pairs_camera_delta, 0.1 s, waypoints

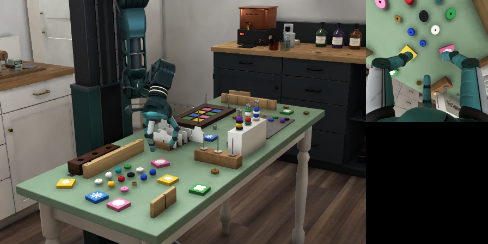R -83 70 1550, 2 95 30, 33 -29 90, 69, tips 0 -43 153, 37 21 153, -37 21 153. Base. Camera 644, -2 -95 -30

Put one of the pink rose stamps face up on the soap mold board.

position x=+1 y=+17 z=+47 rotation rx=-0.2 ry=-9.5 rz=-3.0 grip=+1 thumb thumb_x=+0 thumb_y=+0 thumb_z=+0 index index_x=+0 index_y=+0 index_z=+0 middle middle_x=+0 middle_y=+0 middle_z=+0 | base forward=+0 left=+0 turn_left=+0.0
